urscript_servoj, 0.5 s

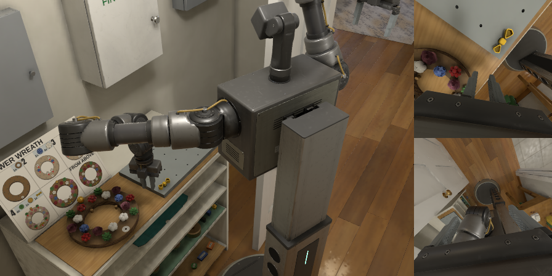R joints 158 -14 34 119 76 93 -161, 30 -372 1486, 2 11 -99, -100 -7 -3, 110. L joints 89 62 -116 136 -71 -19 113, 321 370 943, 0 0 -100, -73 -68 0, 24. Torso joints 840. Base. Camera -736 764 2031, 67 -42 -62, -55 -83 -3
servoj([2.7655, -0.2500, 0.5961, 2.0829, 1.3320, 1.6313, -2.8088]) # right
rq_move(0) # right
servoj([1.5533, 1.0899, -2.0324, 2.3738, -1.2367, -0.3397, 1.9734]) # left
rq_move(199) # left
set_torso([0.840])
set_base([0.000, 0.000, 0.0000])

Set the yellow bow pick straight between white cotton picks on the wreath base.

servoj([2.7607, -0.2483, 0.5829, 2.0852, 1.3321, 1.6326, -2.8205]) # right
servoj([1.4817, 0.8116, -2.0029, 2.2996, -1.2242, -0.3722, 1.8549]) # left
set_base([0.000, 0.000, 0.0001])
